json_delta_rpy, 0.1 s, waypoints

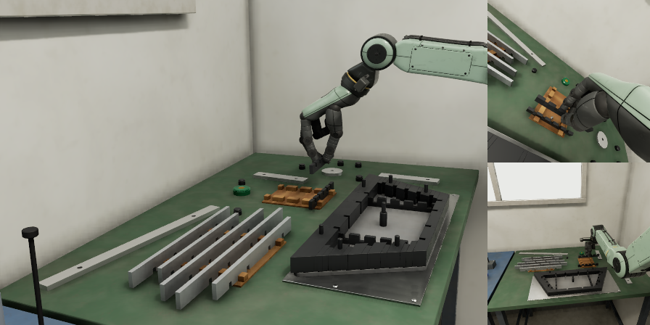R 794 -56 107, 0 0 -100, 99 -16 0, 2, tips 19 45 149, 32 65 151, 8 66 150, -14 52 68. Base. Camera 571 1174 417, 31 -92 -25, -95 -31 -4

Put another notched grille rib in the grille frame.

{"arm": {"position": {"x": -37.9, "y": 26.0, "z": -3.3}, "rotation": {"roll": -0.3, "pitch": -0.4, "yaw": -18.2}, "grip": 0.00, "thumb": {"thumb_x": 2.3, "thumb_y": 18.4, "thumb_z": -6.9}, "index": {"index_x": -2.9, "index_y": -10.8, "index_z": -4.0}, "middle": {"middle_x": -0.6, "middle_y": -8.7, "middle_z": -4.1}, "ring": {"ring_x": 0.0, "ring_y": 0.1, "ring_z": 0.0}}, "base": {"forward": -0.5, "left": 0.0, "turn_left": 0.0}}
